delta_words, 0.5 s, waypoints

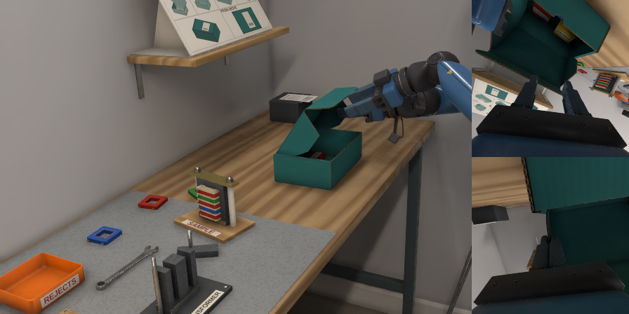R 265 462 1504, -86 20 46, -47 3 -88, 6. L 259 391 1333, -80 43 41, -29 32 -90, 49. Base. Camera 595, -2 36 93, 100 7 0

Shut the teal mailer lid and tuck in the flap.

R down 2 tipaway 0 close 6 L right 5 up 30 away 30 tipaway 14 ccw 14 tipright 28 B500500500
